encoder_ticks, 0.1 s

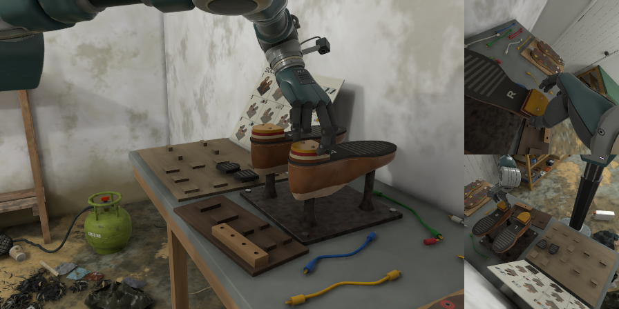R joints 99 49 -112 99 70 -104 142, 529 -302 1010, 0 -1 -100, -5 -100 1, 67, tips 15 5 125, 24 88 125, 7 87 125, -10 41 65, -22 39 59. Torso joints 758. Base. Camera 51 -860 1226, 46 83 -32, 87 -49 0
3178,2606,777,3176,2849,863,3659,67,15,5,125,24,88,125,7,87,125,-10,41,65,-22,39,59,758,0,0,2048

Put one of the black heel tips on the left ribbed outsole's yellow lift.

3202,2612,790,3187,2859,840,3637,67,15,5,125,24,88,125,7,88,125,-10,40,65,-21,39,59,758,0,0,2048
